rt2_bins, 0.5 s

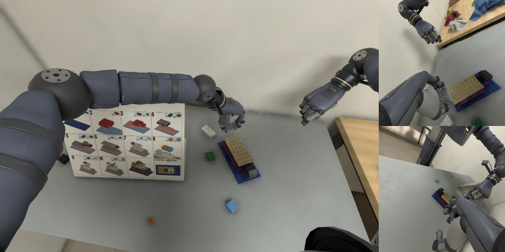R 461 -487 173, 1 0 -100, -39 92 0, 25, tips 16 19 106, 16 75 108, 6 44 74, -10 40 66, -22 39 59. L 488 -206 156, -2 -3 -100, -20 98 -2, 26, tips 15 -26 124, 24 -66 125, 7 -67 125, -10 -43 56, -22 -42 51. Base. Camera 124 -11 665, 60 -8 -79, -13 -99 0

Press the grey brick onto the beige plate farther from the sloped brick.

0 128 128 128 128 128 128 187 128 128 128 128 128 128 128 128 128 128 128 128 128 128 128 132 101 82 128 128 127 226 128 128 128 128 128 128 128 128 128 128 128 128 128 128 128 128 128 128
